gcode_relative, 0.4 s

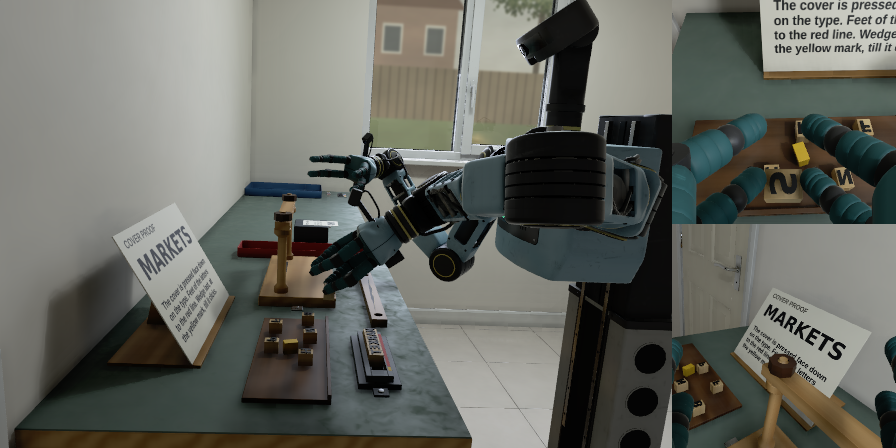R 453 -280 283, 67 74 -7, 74 -65 19, 112, tips 19 -66 131, 19 66 131, -19 66 131, -19 -66 131. L 475 128 159, 80 -4 -60, -4 -100 0, 19, tips 19 17 131, 19 -18 131, -19 -19 131, -19 18 131. Base. Camera 496 932 403, -4 -98 -19, -100 3 5

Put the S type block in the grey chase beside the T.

T2 G91 G1 X-15.2 Y10.7 Z-10.6 A0.1 B0.0 C17.0 S19.3
T2 M100 (middle) 0.0 1.1 -0.8
